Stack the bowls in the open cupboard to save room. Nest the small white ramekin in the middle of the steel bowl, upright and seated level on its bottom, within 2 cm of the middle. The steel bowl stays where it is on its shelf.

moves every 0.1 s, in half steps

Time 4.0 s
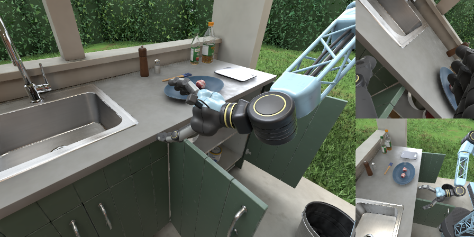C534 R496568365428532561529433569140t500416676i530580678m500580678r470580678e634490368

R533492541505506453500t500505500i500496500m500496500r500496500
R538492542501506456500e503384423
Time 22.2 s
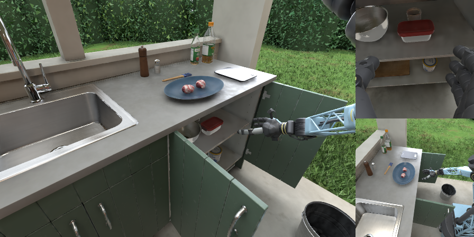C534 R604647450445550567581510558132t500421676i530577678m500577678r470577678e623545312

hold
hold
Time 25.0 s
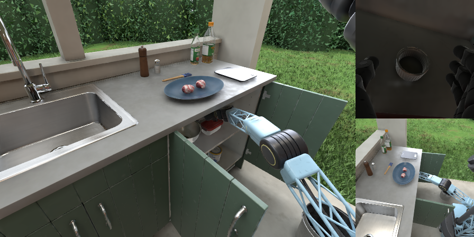C534 R541667524448544574573477565132t500421676i530577678m500577678r470577678e592606362

hold
hold
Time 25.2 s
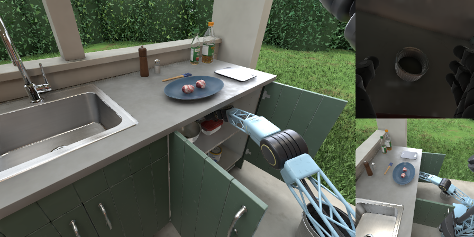C534 R542667524448544574573477564132t500421676i530577678m500577678r470577678e592606362

R496504507500502498500t500503500i500499500m500499500r500499500
R490508517500502494500t500506500i500495500m500495500r500495500
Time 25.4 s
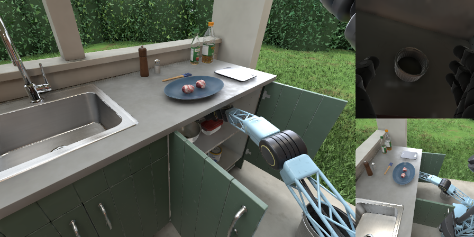C534 R541667525449544574573477564131t500422676i530577678m500577678r470577678e592607363

R484516525500504492500t500509500i500492500m500492500r500492500
R481516530498506492500t500510500i500490500m500490500r500490500
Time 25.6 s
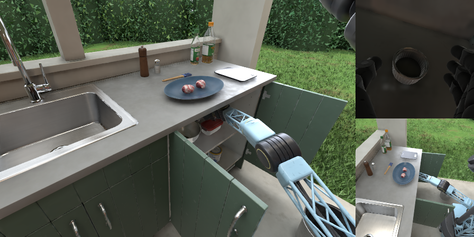C534 R540669528452546575573474563119t500428676i530571678m500571678r470571678e590612364

R478516526496506493500t500508500i500489500m500489500r500489500
R481516523497506495500t500506500i500495500m500495500r500495500
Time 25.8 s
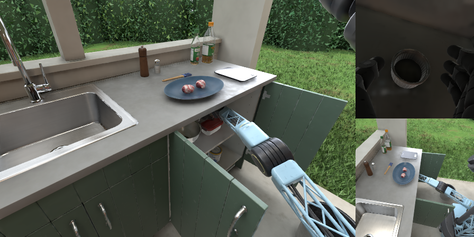C534 R537671531455549575574473562108t500433676i530564678m500564678r470564678e587619366

R487514520495506497500t500505500i500495500m500495500r500495500
R487516516494506500500t500497500i500498500m500498500r500498500
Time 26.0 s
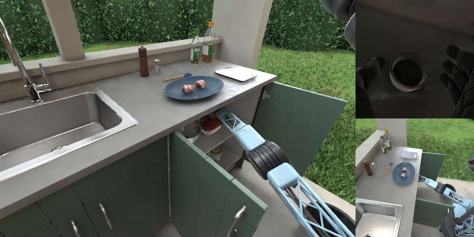C534 R536673533456551574575474561104t500435676i530562678m500562678r470562678e587626367

R488518511492506502500t500504501i500494500m500494500r500494500
R492518508493506504500t500499500i500499500m500499500r500499500
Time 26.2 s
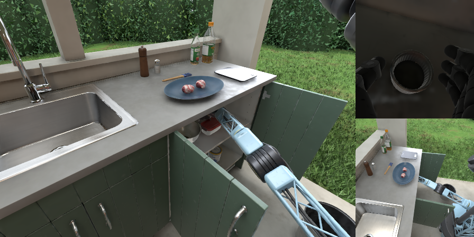C534 R534675534458553574576477560102t500434677i530560678m500560678r470560678e587632369

R495512505t500504500
R498502500498500500500t500506500i500498500m500498500r500498500
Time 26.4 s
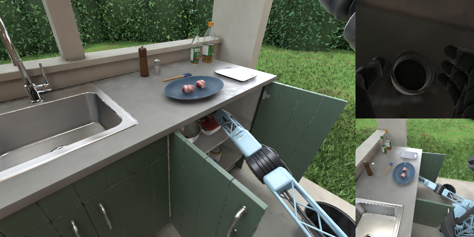C534 R534676534458553574577478560101t500436676i530560678m500560678r470560678e588636370

Rt500502499i500501500m500501500r500501500
R500500500500500500500
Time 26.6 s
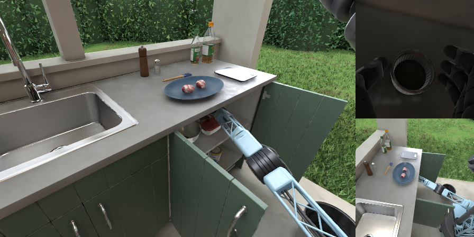C534 R534676534458554573577478560098t500438676i530560678m500560678r470560678e589636370

hold
Rt500510500r500489500
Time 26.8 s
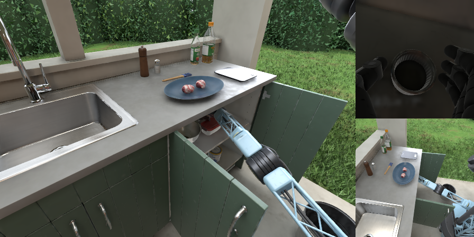C534 R534676534458553573577478560100t500438676i530561678m500561678r470560678e589636370

Rt500510500r500488500
Rr500488500
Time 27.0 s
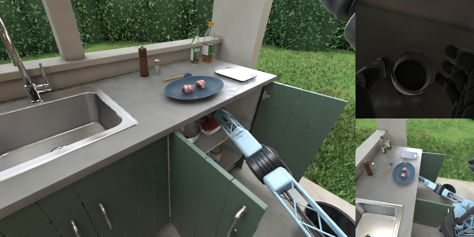C534 R534676534458553573577478560092t500445676i530561678m500561678r470551678e589636370

Rr500489500
Rt500504500r500488499
Rt500508500
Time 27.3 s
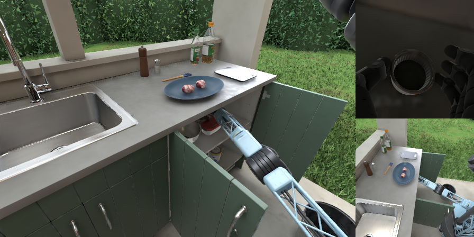C534 R534676534458553573577478560093t500444676i530561678m500561678r470548678e589636370

Rt500511499
Rt500514499
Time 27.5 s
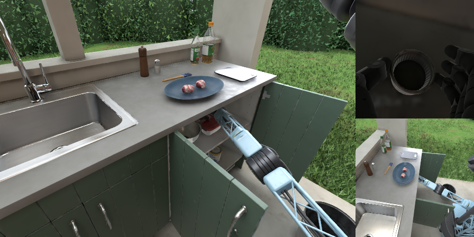C534 R534676534458553573577478560092t500445676i530561678m500561678r470548678e589636370

Rt500516498
R502498500t500516498
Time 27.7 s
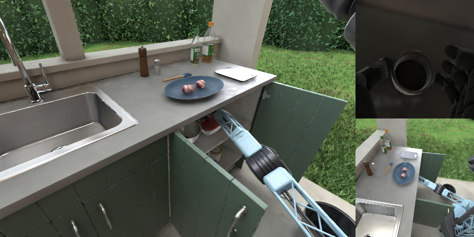C534 R534676534458553573577478560090t500448676i530561678m500561678r470550678e589636370

hold
hold
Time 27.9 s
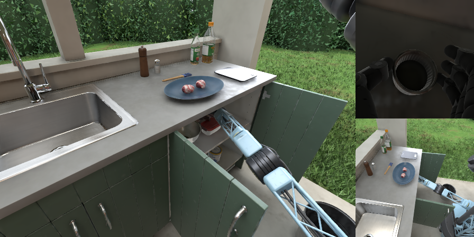C534 R534676534458553573577478560087t500450675i530561678m500561678r470552678e589636370

R500498500
hold
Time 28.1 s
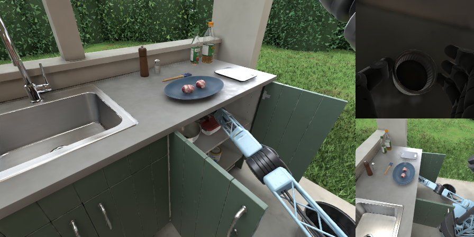C534 R534676534458553573577478560087t500450675i530561678m500561678r470552678e589636370

hold
R499494496500498502500
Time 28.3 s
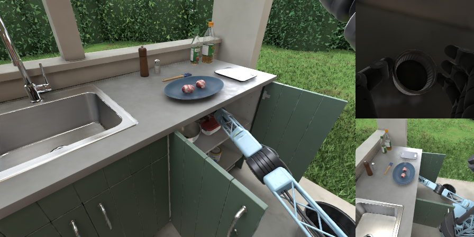C534 R534676534458553573577478560087t500450675i530561678m500561678r470553678e589636370

R499490494499494502500
R495482489497490505500
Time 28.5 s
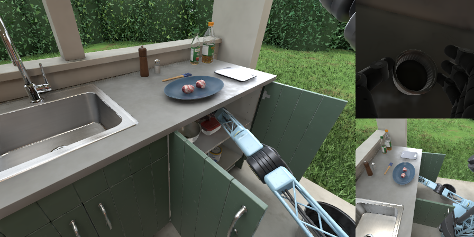C534 R534675534455553572576479562087t500450675i530561678m500561678r470553678e589635370

R492478485498488507500
R486466477498484509500
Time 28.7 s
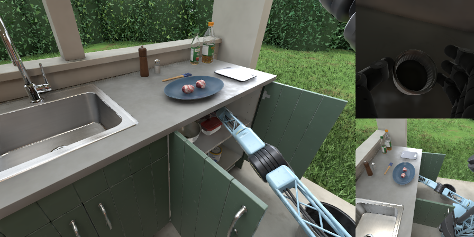C534 R533674532452553570574481565087t500450675i530561678m500561678r470553678e590633371

R484456471497478511500
R479446466497474513500
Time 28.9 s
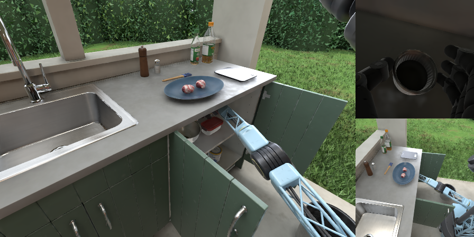C534 R530668529443551564568486572087t500450675i530561678m500561678r470553678e592630370

R472438464500470516500
R466432457503468518500
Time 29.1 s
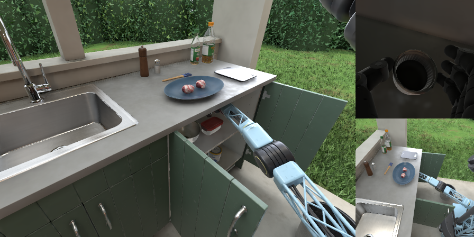C534 R527662525434547558561489578087t500451675i530561678m500561678r470553678e594627371

R468434456505468519500
R465434451507468519500
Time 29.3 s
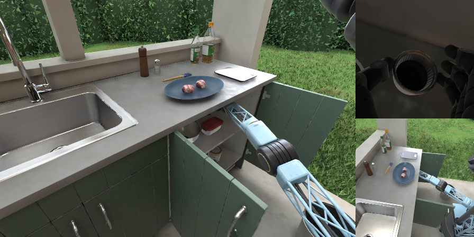C534 R523655520425541551553491585087t500451675i530561678m500561678r470553678e597625371

R466442449507468519500
R465448443509466518500e509498504
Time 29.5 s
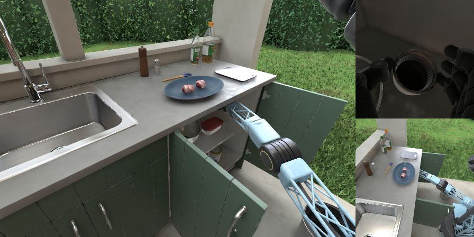C534 R519649514417535544544491590087t500451675i530561678m500561678r470553678e599622371

R466458439508464516500e507508504
R468474432507462511500
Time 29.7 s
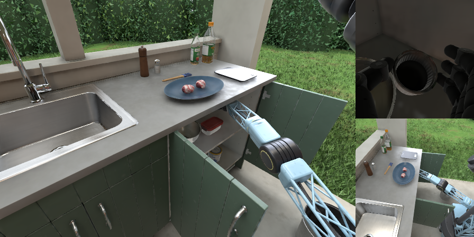C534 R516646509412531536535491593087t500451675i530561678m500561678r470553678e599622371

R472482424506462509500
R477494419507462502500
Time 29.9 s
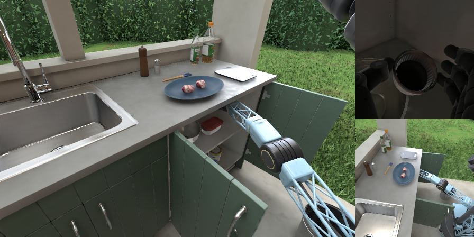C534 R512644500406527523520489597087t500451675i530561678m500561678r470553678e600622371

R483502418506462499500
R488520421504462491500
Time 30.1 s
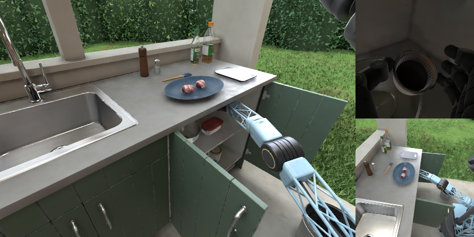C534 R510644493405528514510486599087t500451675i530561678m500561678r470553678e600620370

R493534425504466484500
R495540441504474483500
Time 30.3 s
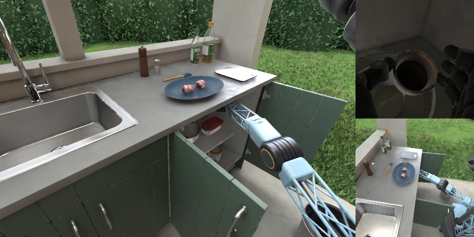C534 R509649484406534501495484599087t500451675i530561678m500561678r470553678e599620370

R498532459504480484500
R501522481
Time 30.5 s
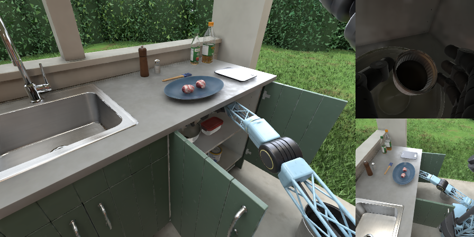C534 R509652480408538496489483598087t500451675i530561678m500561678r470553678e598621370

R502508491501496496500
R501498498
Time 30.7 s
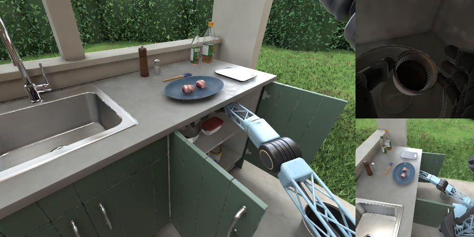C534 R509652480408539496489483598087t500451675i530561678m500561678r470553678e598621370

hold
hold
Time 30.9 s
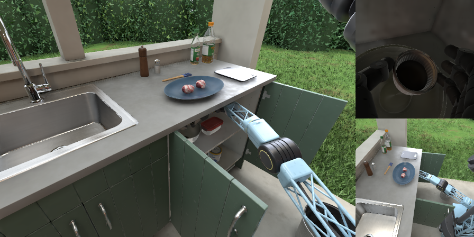C534 R509653480408539496488483598087t500451675i530561678m500561678r470553678e597621370

R500510494502498493500
R499524488503496489500
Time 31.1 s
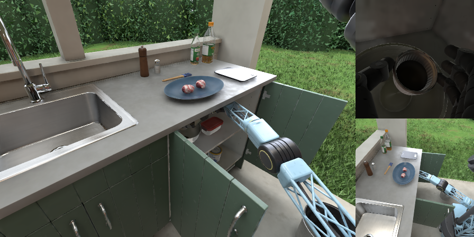C534 R509653480409541496488483598087t500451675i530561678m500561678r470553678e597621370

R496536483506492482500
R495544481507492478500
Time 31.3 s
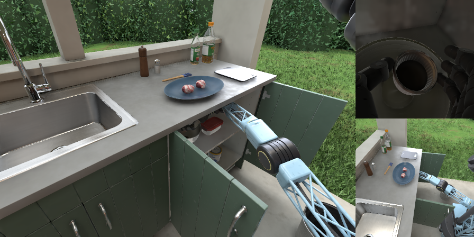C534 R508659478412548494483482597087t500451675i530561678m500561678r470553678e596621369

R495550481506492476500
R495550481506492474500
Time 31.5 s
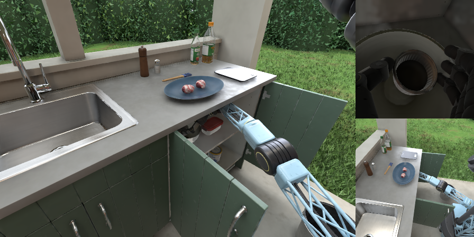C534 R508663476416553493480481596087t500451675i530561678m500561678r470553678e593621368

R498546486506494476500
R499536488507494478500
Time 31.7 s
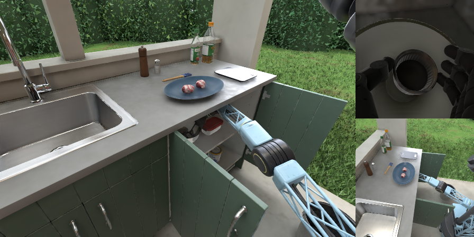C534 R508669474422562492475481595087t500451675i530561678m500561678r470553678e591622368

R501530489505496478500
R499526490505496480500
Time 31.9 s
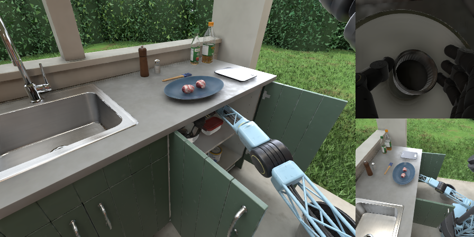C534 R508673473427568492472482594087t500451675i530561678m500561678r470553678e589623367

R502514493504498484500
R503506497501498489500
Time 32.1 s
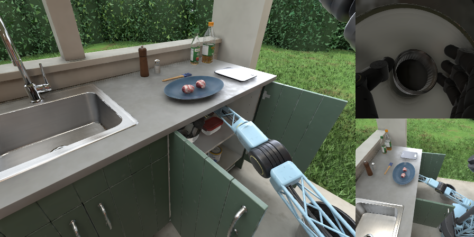C534 R508674473431572492471482594087t500451675i530561678m500561678r470553678e587622366

R508506500500500492500
R509508502502500493500
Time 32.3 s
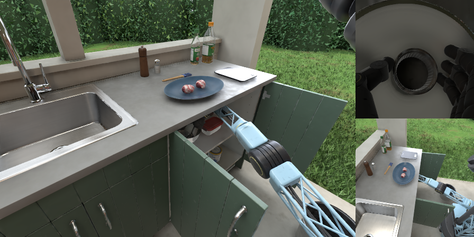C534 R509675473433574492470483594086t500451675i530561678m500561678r470553678e587624367

R506504500503500495500
R504504501501500496500
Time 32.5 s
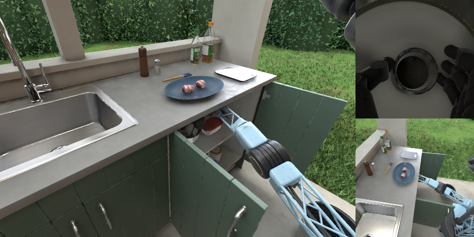C534 R510676473434575493470483594086t500451675i530561678m500561678r470553678e586623366

R504504501
hold
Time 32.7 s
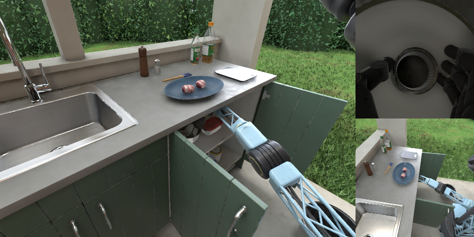C534 R510676473435575493470483594086t500451675i530561678m500561678r470553678e586624367

hold
hold
hold
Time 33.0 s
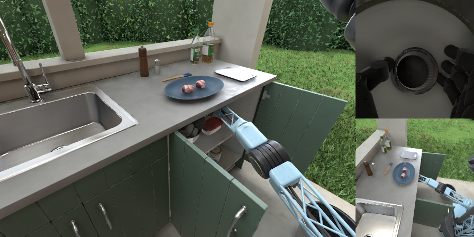C534 R510676473435575493470483594086t500451675i530561678m500561678r470553678e586623366

R500502498t500497501r500489500
Rt500499500r500496500
